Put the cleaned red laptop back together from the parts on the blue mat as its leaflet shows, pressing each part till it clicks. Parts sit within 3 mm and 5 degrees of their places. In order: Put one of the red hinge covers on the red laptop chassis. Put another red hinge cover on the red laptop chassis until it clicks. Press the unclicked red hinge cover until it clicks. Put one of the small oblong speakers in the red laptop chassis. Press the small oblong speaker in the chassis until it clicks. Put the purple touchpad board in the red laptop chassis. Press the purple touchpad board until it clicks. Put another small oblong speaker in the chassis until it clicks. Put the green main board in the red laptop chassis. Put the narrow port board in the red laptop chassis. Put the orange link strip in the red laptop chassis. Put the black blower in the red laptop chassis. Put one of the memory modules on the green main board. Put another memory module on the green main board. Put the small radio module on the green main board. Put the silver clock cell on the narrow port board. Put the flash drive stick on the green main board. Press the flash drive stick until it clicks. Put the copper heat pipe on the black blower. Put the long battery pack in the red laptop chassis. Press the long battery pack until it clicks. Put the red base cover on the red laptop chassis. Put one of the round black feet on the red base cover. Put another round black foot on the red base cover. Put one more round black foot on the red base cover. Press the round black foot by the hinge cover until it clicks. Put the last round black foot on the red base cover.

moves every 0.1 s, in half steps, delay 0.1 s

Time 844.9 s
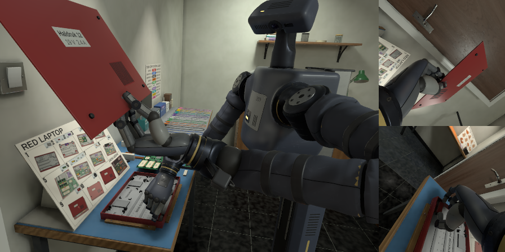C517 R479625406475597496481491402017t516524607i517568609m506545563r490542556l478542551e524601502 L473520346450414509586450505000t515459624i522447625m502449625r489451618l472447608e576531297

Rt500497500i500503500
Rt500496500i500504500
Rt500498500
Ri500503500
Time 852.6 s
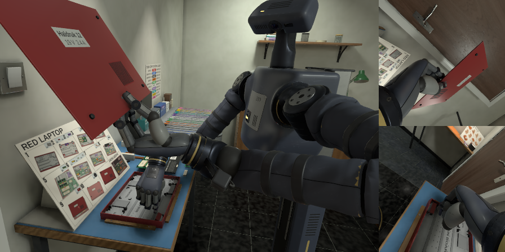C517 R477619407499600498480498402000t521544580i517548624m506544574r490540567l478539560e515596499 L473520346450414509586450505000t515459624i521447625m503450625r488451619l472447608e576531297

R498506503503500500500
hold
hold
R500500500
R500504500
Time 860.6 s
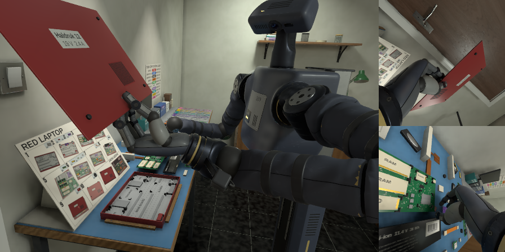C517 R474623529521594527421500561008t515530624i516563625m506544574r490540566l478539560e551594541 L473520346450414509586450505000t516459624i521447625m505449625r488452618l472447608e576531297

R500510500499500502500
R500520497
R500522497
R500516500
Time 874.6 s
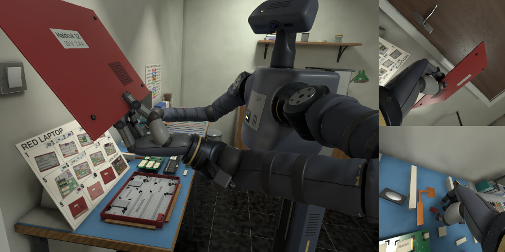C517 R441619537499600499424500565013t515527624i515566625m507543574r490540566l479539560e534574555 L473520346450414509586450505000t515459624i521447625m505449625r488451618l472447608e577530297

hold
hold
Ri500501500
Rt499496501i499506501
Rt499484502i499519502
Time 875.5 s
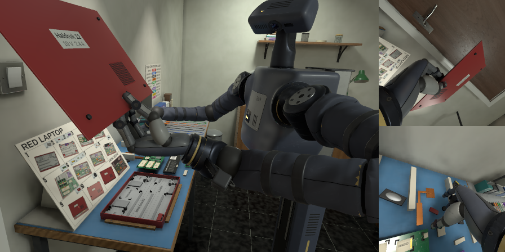C517 R441618537499600499424500565061t515495625i515600625m506543574r490540566l479539560e534574555 L473520346450414509586450505000t515459624i520447625m505449625r488452618l472447608e577530297

Ri500503499 Lt501461476i500521489r500501499
hold
hold
R500496500500490500500t500506502i500494502
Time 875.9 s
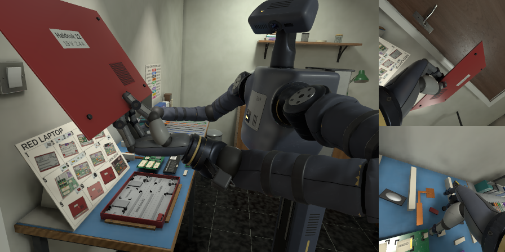C517 R441618537499600499424500565072t515488623i515606623m506543574r490540566l479539560e534574555 L473520346450414509586450505000t515459624i520447624m505449625r488451617l472447608e577530297

R500494500500476500500t500516501i500483500
R502494501500462500500t500516499i500483497
R502496501500452500500i500488493
R500498503502444501500t500507493i501488484
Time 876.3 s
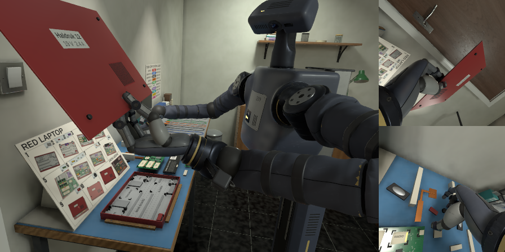C517 R441617537500600499409500542045t515504623i515587621m506543574r490540566l479539560e538569560 L473520346450414509586450505000t515459624i520447624m505449625r488451617l472447608e577530297

R499500502500442500500t501511486i501490486
R500500500500442500500t500510485i500497492
R500500500499442502500t500504491i500499497
R502504501500440500500t499499499i500498499
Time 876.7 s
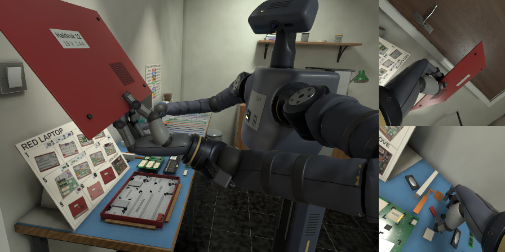C517 R441618537500600500400500499030t516515608i516578608m506543574r490540566l479539560e541561565 L473520346450414509586450505000t515459624i520447624m505449625r488451617l472447608e577530297

R500504503500440500500t500504502i501493498m500500499r500500499l500500499
R500506503500440500500t500503498i500499500m499500500r499500500l501500500
R500508503500442500500t500505498i500497500m500500499r500500499l500500499
R500512500500442500500t500499498i499503501m500500501r500500501l500500501
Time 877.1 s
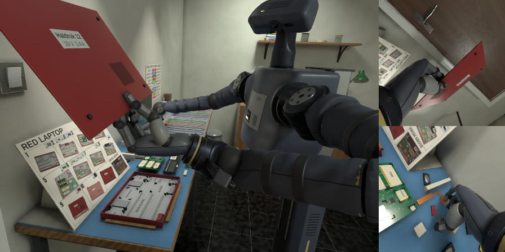C517 R441619538500600500411500455025t516518608i516574607m506543574r490540565l479539559e538560565 L473520346450414509586450505000t515459624i520447624m505449625r488451617l472447608e577530297

R500514500500444500500t500499499
R500516500502452501500
R500520500502462501500i500501500
R500524500500476500500
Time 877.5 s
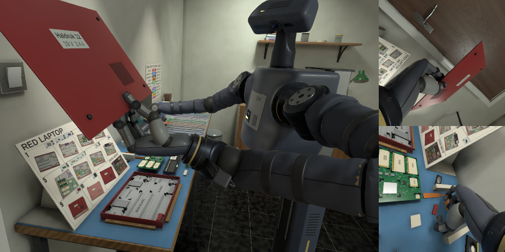C517 R441622538500600500430500428027t516517607i516576608m506543575r490540566l479539560e534564561 L473520346450414509586450505000t515459624i520447624m505449625r488451617l472447608e577530297

R500524500500488500500
R503516500
hold
hold
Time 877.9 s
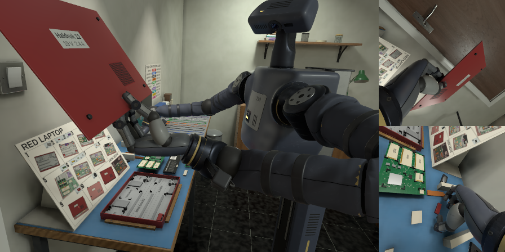C517 R441626538499600500436500423027t516517607i516576608m506543575r490540566l479539560e532567559 L473520346450414509586450505000t515459624i520447624m505449625r488451617l472447608e577530297

hold
Lm500514492r500501500
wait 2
R497510500
R494520501498502499500
R496520499
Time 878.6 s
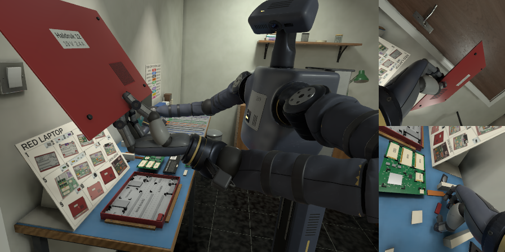C517 R440628538500600500436500423027t516517607i516576608m506543575r490540566l479539560e531568558 L473520346450414509586450505000t515459624i520447624m504449625r488451618l472447608e577530297

R497514500
R500508500
hold
hold
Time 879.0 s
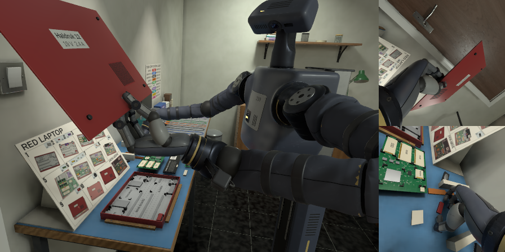C517 R440630538500600500436500423027t516517607i516576608m506543575r490540566l479539560e530569557 L473520346450414509586450505000t515459624i520447624m504449625r488451618l472447608e577530297

hold
Rt501505500i501495500
hold
Ri501495500
Rt500502500i500495500
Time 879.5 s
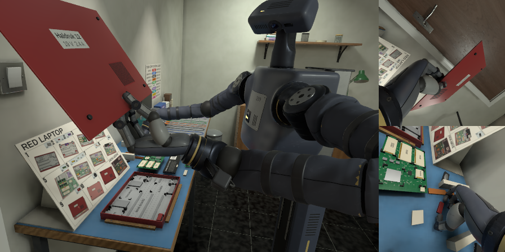C517 R440630538500600500436500423021t517521607i517572608m506543575r490540566l479539560e530569557 L473520346450414509586450505000t515459624i520447624m504449625r488451618l472447608e577530297

Ri500495500
Ri500495500
Rt500496500i501495500
Rt500500499i500499499
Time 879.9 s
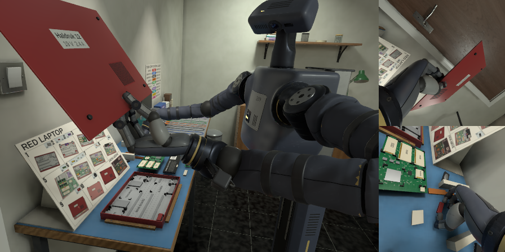C517 R440630538500600500436500423018t517522607i517567608m506543575r490540566l479539560e530569557 L473520346450414509586450505000t515459624i520447624m504449625r488451618l472447608e577530297

Rt500504499i500498499m500500498r500500498l500500498
Rt500507498i500497498m500500497r500500497l501500497
Ri501495498m500500497
Rm500500497r500500497l501501497
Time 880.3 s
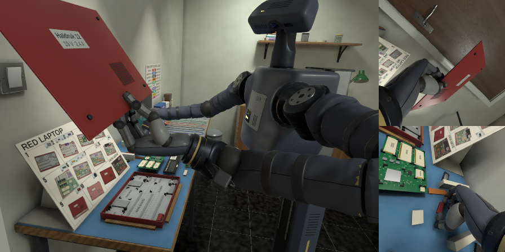C517 R440630538500600500436500423017t517523607i517568608m506543572r490540564l479539558e530569557 L473520346450414509586450505000t515459624i520447624m504449625r488451618l472447608e577530297

Rm500500497r500500497
Rm500500497r500500497l500500498
Rm500500497r500500497l500500498
R500494500
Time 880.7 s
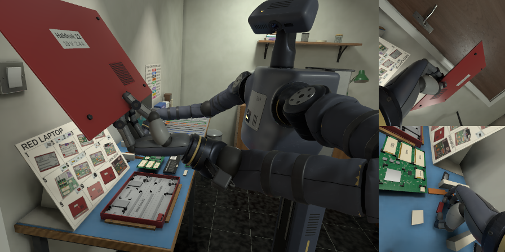C517 R440630538500600500436500423017t517524607i517568608m506543569r490540561l479540555e530569557 L473520346450414509586450505000t515459624i520447624m504449625r488451618l472447608e577530297

R501484498t500503498m500500497r500501497l500501498
R506472492500498500500
R515464477500494500500m500500497l500501498
R528464456501492498500r499501498
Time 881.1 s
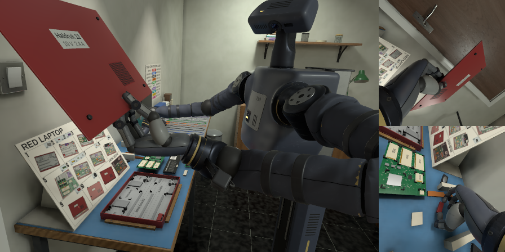C517 R441626536500600500437500423017t517524607i517568608m506544566r490541558l479541553e531567558 L473520346450414509586450505000t515459624i520447624m504449625r488451618l472447608e577530297

R543470434502488497500
R549478422502484497500t499503498m500501499r500501499l500501499
R552484416504482498500
R554486413502482497500m500501499r500502499e510486510
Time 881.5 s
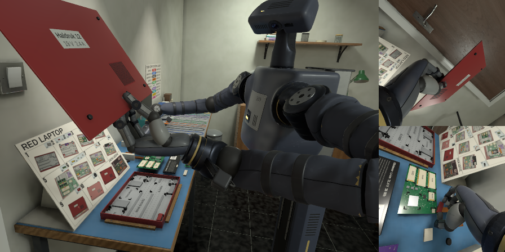C517 R452620519501600503446503416017t517524607i517568608m506544563r490542556l478542551e537563563 L473520346450414509586450505000t515459624i520447624m504449625r488451618l472447608e577530297

R554490413502482497500
R554492413502482497500
R554494413504482498500
R554496413504482498500
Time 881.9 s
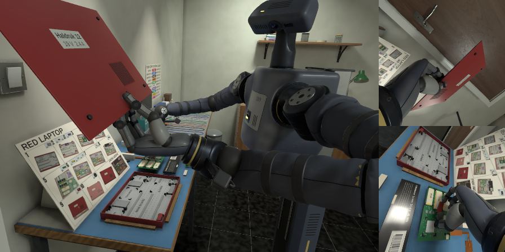C517 R463618503503600506457506410017t517524607i517568608m506545563r490543556l478542551e538562564 L473520346450414509586450505000t515459624i520447624m504449625r488451618l472447608e577531297

R554498413502484497500
R554500413502484497500
R554502413504482498500 Lt500461476
R553504417504482498500
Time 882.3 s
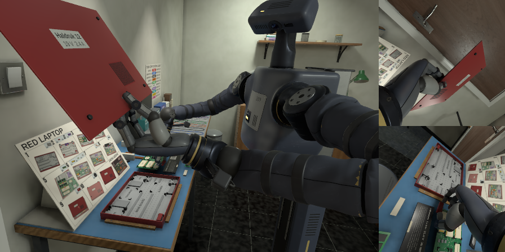C517 R478618482503599510471510405017t517524607i517568608m506545563r490543556l478542551e534568559 L473520346450414509586450505000t515459624i520447624m504449625r488451618l472447608e577531297

R552506419504484498500
R545508428504486498500
R538512441503488500500
R526516459501492498500
